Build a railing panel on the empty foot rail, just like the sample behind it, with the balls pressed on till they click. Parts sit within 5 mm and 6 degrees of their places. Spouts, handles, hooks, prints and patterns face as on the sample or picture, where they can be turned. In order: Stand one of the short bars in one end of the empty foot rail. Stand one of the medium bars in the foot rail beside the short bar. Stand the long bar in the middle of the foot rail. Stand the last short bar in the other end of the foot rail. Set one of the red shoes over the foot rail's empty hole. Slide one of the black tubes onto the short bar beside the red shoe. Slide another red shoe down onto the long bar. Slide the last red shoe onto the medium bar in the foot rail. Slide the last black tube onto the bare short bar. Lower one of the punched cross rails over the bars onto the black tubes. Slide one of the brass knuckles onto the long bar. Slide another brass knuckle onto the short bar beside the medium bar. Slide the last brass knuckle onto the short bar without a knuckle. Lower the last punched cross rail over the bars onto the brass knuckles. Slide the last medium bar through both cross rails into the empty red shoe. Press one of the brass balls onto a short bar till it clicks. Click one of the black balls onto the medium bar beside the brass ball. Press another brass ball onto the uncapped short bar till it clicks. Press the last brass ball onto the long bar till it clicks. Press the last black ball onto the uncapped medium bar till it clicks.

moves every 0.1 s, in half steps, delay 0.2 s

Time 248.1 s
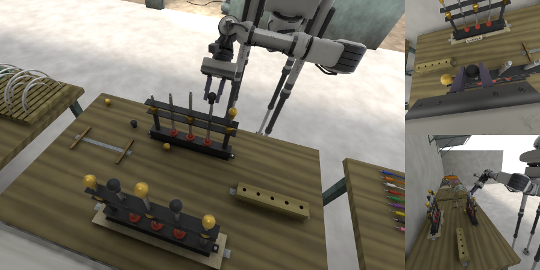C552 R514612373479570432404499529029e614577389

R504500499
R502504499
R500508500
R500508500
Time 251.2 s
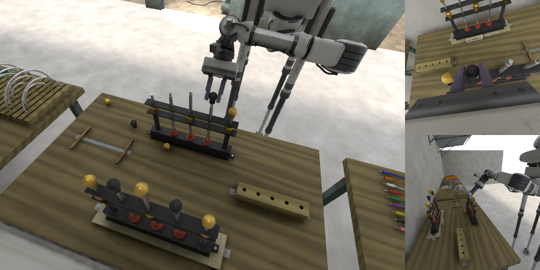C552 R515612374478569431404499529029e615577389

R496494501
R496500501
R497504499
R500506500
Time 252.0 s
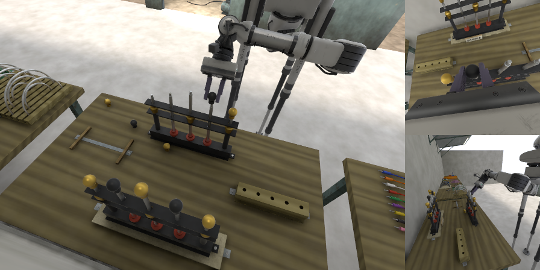C552 R515612374478569431404499529029e614577389

R499500498
R499494498
R501492494
R504494492
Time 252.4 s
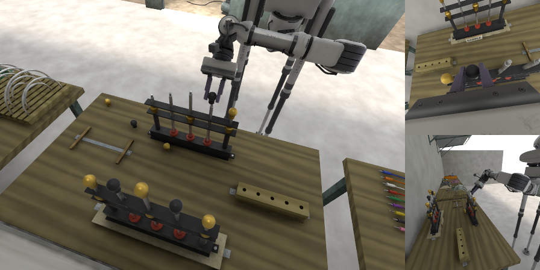C552 R515612373479570432404499529029e614577389

R504500492
R502504496
R500508500
R500508500
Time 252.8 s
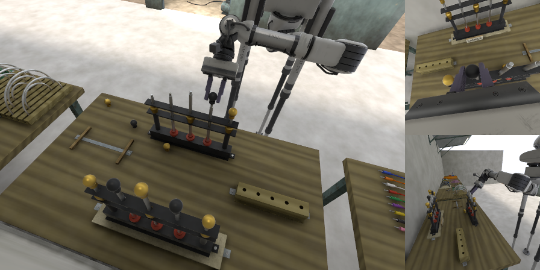C552 R515612372479570432404499529029e615577389

hold
hold
hold
R500506500
R500514500
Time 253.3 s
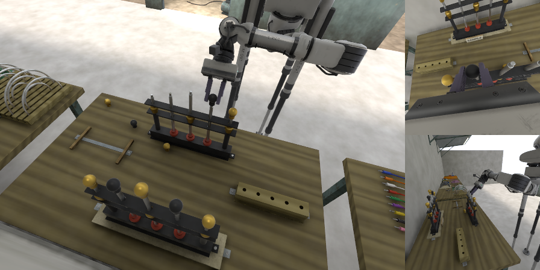C552 R515613372479570432404499529029e615578389

R500518500
R500516500
R500514500
R499514498502502499500
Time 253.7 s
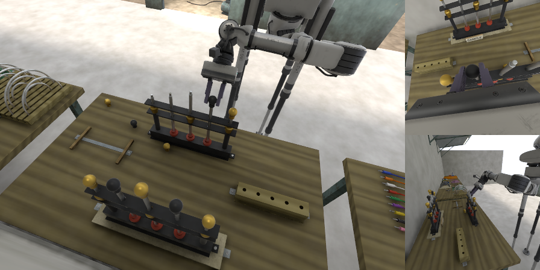C552 R515615372478569431404499529029e615579389

hold
hold
R499520498
R499524498
hold
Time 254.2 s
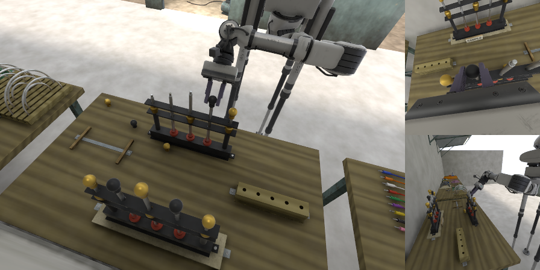C552 R515615372478569431405499530029e615579389

R501524497
hold
hold
R499528496
R499532496
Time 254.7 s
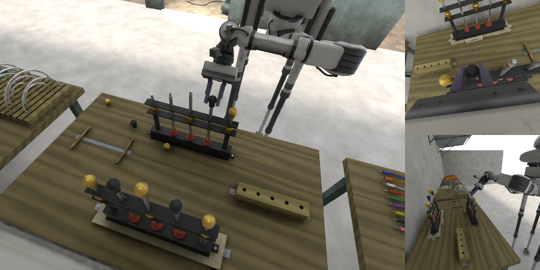C552 R515615372477568430405499530029e615579389

hold
hold
R501524497
hold
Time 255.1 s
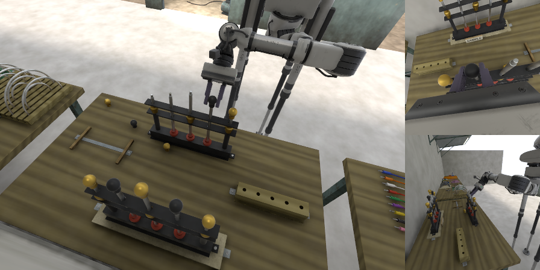C552 R515616372477568430405499530029e615580389

R501522497
R501518497
R501512497
R501508497
R501504497503500498521
R501502497
hold
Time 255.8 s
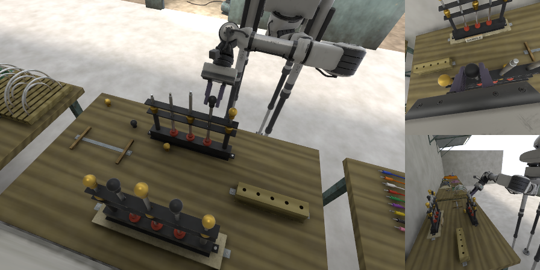C552 R515616372478569431405499530029e615579389

hold
hold
hold
hold
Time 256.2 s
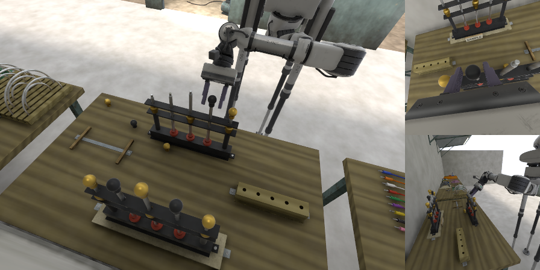C552 R515616371478570432405500530050e615579389

hold
R500490500
R500476500
R500456500
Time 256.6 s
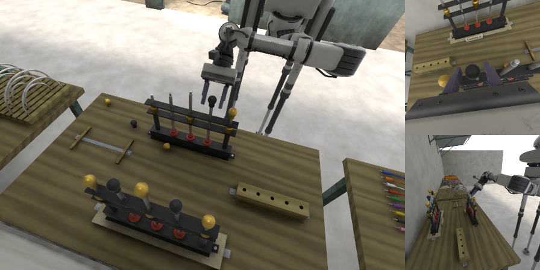C552 R515616371478570432405500530050e615579389

R500446500500500500460
R500454500504500499460
R500470500508500497460
R501486502515500494500
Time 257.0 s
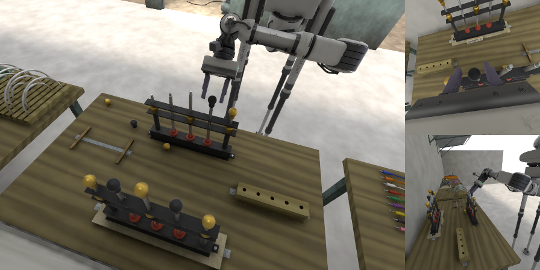C552 R515607372478570432405499530050e615575390

R501498504524500493462
R501504504532498490500
R501504504534500489500
R502502506534500489500
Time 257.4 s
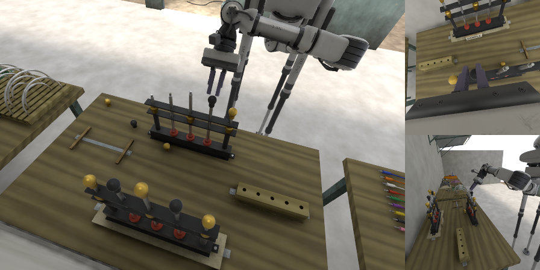C552 R515605372482582445404499530000e613575390

R503502508536500490500
R502498506536500490500
R502496506534500489500
R502496506531500488500e478490500
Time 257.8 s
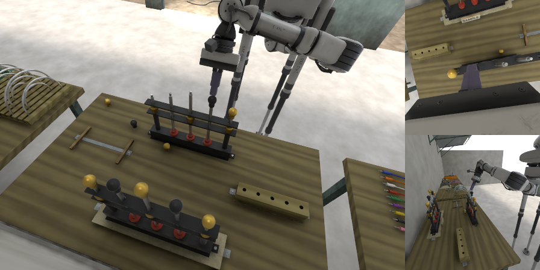C552 R516605374489594468405499530000e608576388

R503500505528500491500e486480505
R502502503520500494500
R501506502512498497500
R501512502
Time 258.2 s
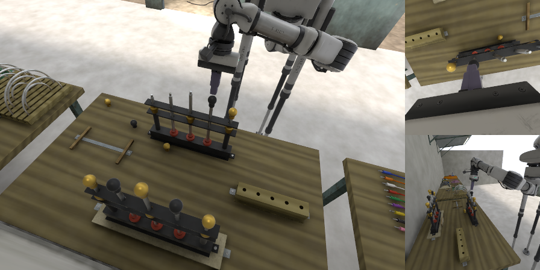C552 R516604375495599486405500530000e604574389

R500512500
R500512500
R500514500
R500518500
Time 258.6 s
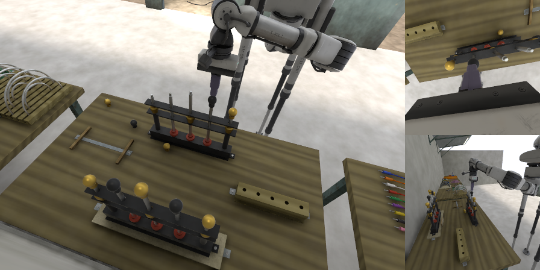C552 R516606375496599489404500529000e604575388

R500518500
R500522500
R501528497502500499500
R501532497
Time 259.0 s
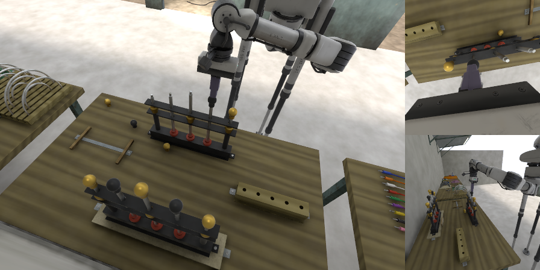C552 R516608375495599488404499529000e605576388

R501536497
hold
hold
hold
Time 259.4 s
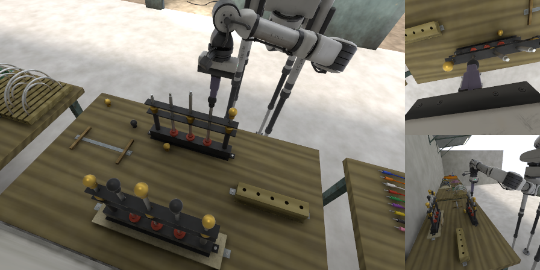C552 R516608376495599488404498529000e605576388

R501522494
R501508494502500496540
R498482497501500497540
R494458502500502500540
R482456517497502502540
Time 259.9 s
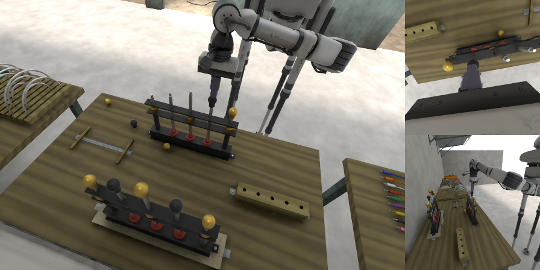C552 R516608375496599489404499529000e604575388

R465476531494502502540
R443504544491502501527
R426522555489502502500
R418534561489504502500
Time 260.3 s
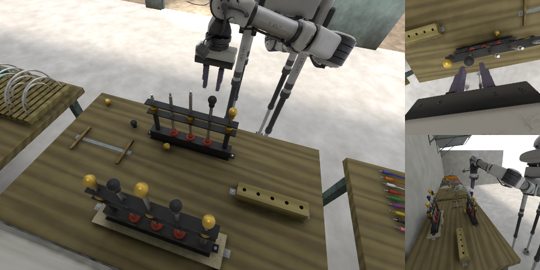C552 R511601379495599486405499530046e599571389

R416538558491508504500
R414542554489510505500
R414546552487510506500
R414548552487510506500e422516507
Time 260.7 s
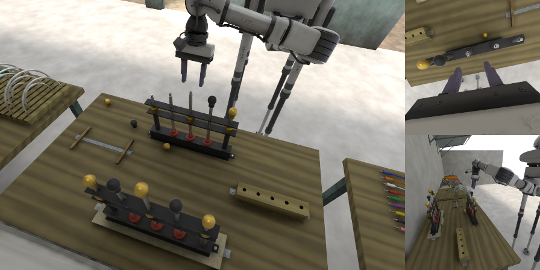C552 R492609393492597478406500535051e584570390

R415548549487512506500
R412550546487512506500
R411550544486514507500
R411552544486514507500
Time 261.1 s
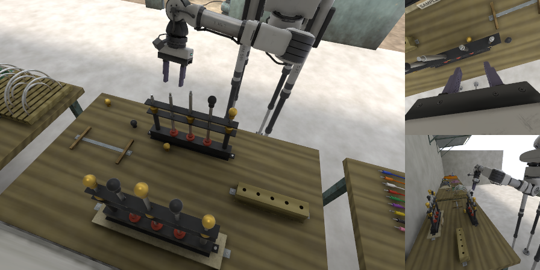C552 R474620403486594470409500542051e567573393

R411552544487514509500
R410552542485516510500
R412552541485516510500
R410552542485516510500
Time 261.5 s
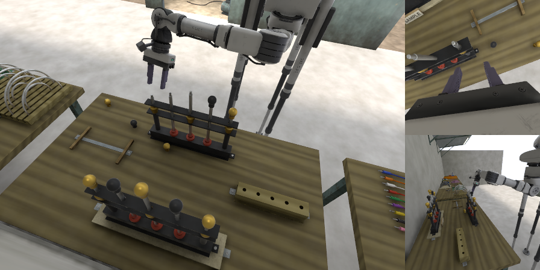C552 R455630412477590462414500551051e551578398

R410550542485516510500
R410550542486518512500
R408550543486518512500
R408550543488520511500
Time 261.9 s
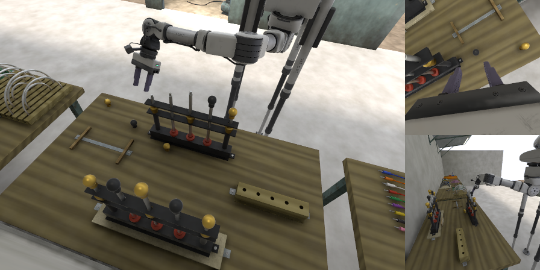C552 R438640420468584457420500560051e536584407

R407548544488520511500
R408546543489522512500
R408548546491522511500
R410548545492522510500
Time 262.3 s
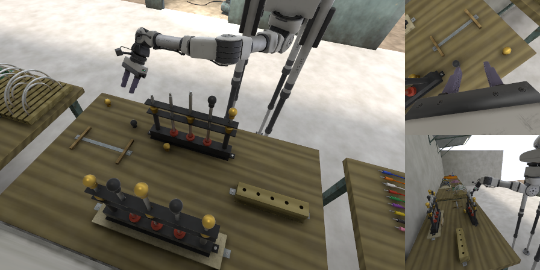C552 R419650430456578455429500570051e524592418

R411548544492524510500
R425544532494522509500
R441540521496516505500
R464528508498508504500
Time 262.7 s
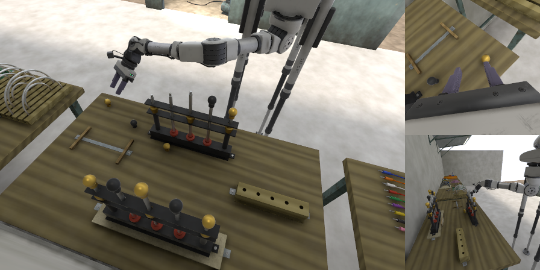C552 R399661440443571460442500582051e515602430

R482516502499504503500
R493506497
hold
hold
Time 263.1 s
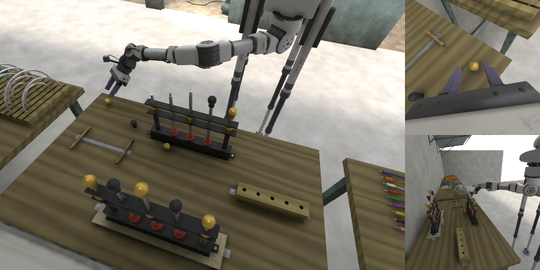C552 R394665441440570461446500584051e513606435

hold
R498506497
R491516494
R482532488
R477544484
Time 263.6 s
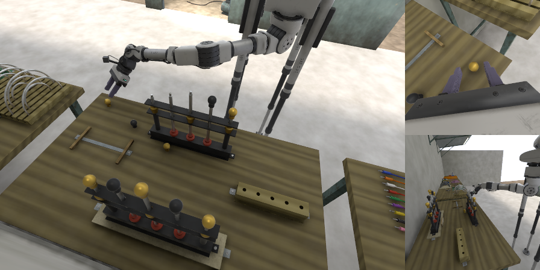C552 R393667440440570462446499584051e512607435

R475552485
R479552488
R488540493
R495526496
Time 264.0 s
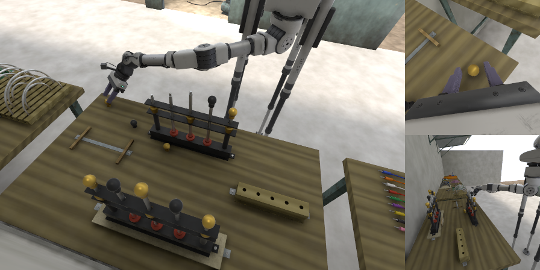C552 R388677437440570462446500584051e510615443

R499512498
hold
hold
R500500500499500498500
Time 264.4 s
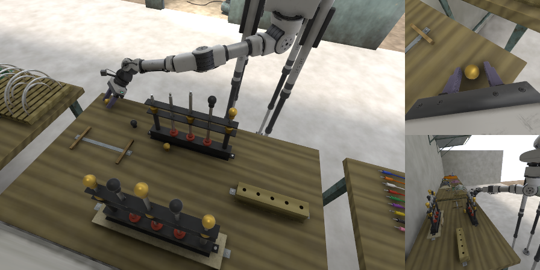C552 R388680437440570462446499584051e509617445

R500500500499500498460
R500500500500500500460
R500500500500500500460
hold
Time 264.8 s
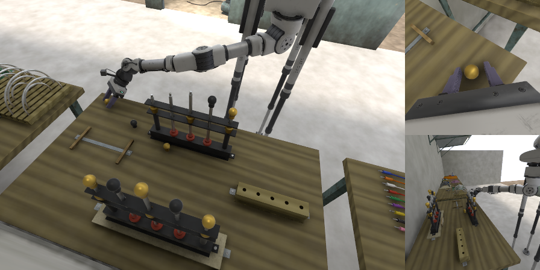C552 R388680437440570461446500584051e509617446

R500500500500500500460
R500500500500500500466
hold
hold
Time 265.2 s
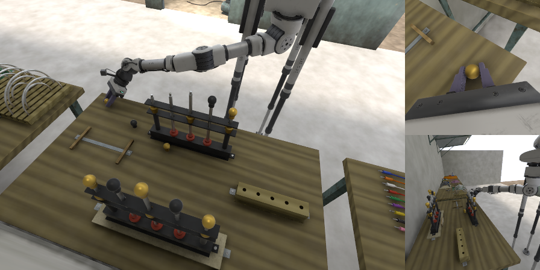C552 R388680437440570461446500584029e509617446

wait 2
R500488500
R503476498
R513456491500494500500
R529444485501490502500
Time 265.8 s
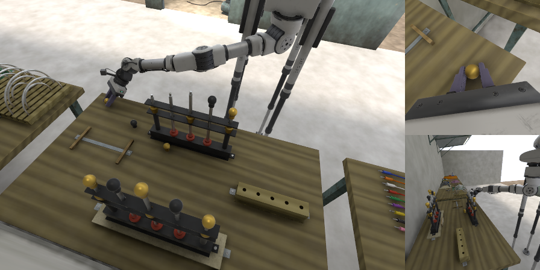C552 R388677437440570461446500584029e509616444

R551436475500484500500
R567434466500480500500
R576434462500478500500
R579436460500478500500e542438435
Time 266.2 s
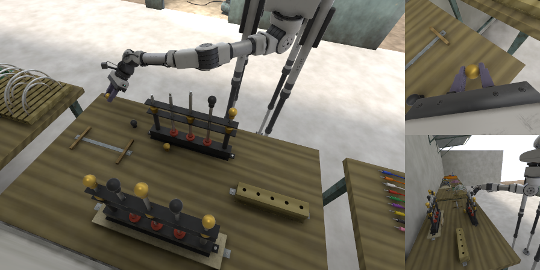C552 R399664431445570454436500577029e514606432

R582436461500478500500
R582436461501478497500
R580432462501478497500
R579434463500478500500
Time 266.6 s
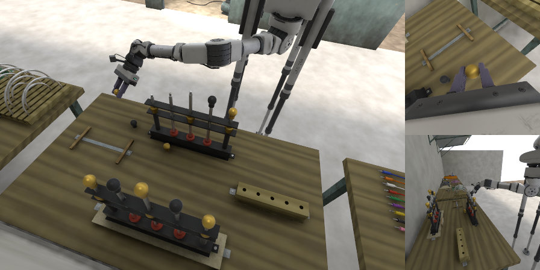C552 R414652424452570448426500568029e523594419

R577432464500478500500
R578432466500478500500
R578430466500480500500
R578430466500480500500
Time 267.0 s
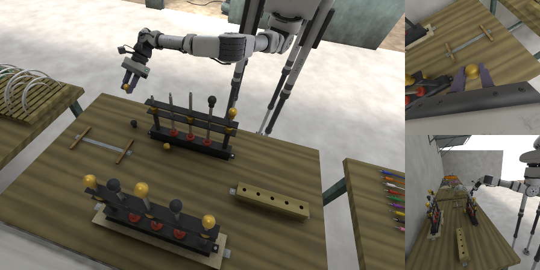C552 R432637416461570440416500554029e533584410

R578430466502478499500
R577428467502478499500
R575430468499478498500e547468477
R572434467499480498500e541488475
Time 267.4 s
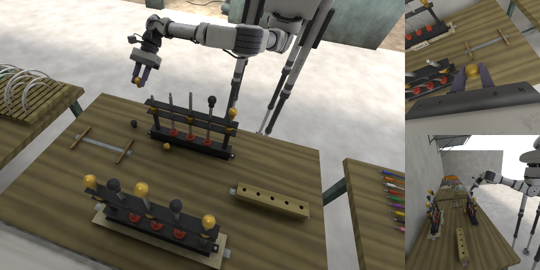C552 R447624410469570436410499543029e544574405

R562450470500482500500
R547470473502486499500
R528486481500490500500
R512498489
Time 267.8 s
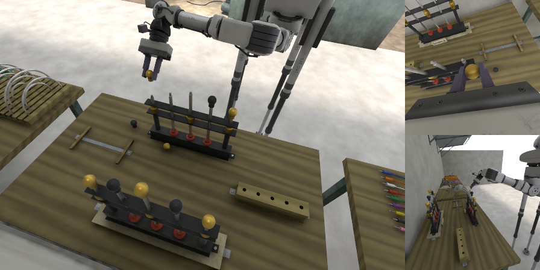C552 R460613403478570433405500531029e552571400

R504502495
hold
hold
hold
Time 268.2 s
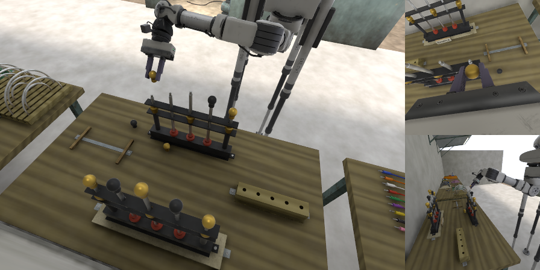C552 R461614402479570432405500530029e553571400

hold
R499502488
R498506472
R497510449
R494512438
R498516451
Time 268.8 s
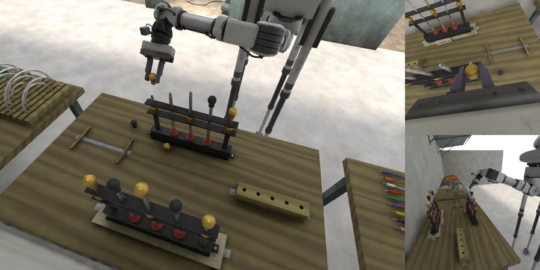C552 R461615397479570432405500530029e555572398

R500520476
R500518493
R499514498
R500510500
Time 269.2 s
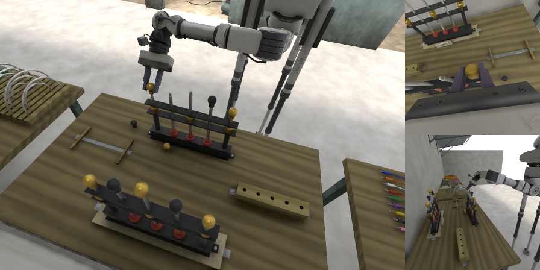C552 R460619390479570432405500530029e557574397

R501508502
R501506502
hold
hold
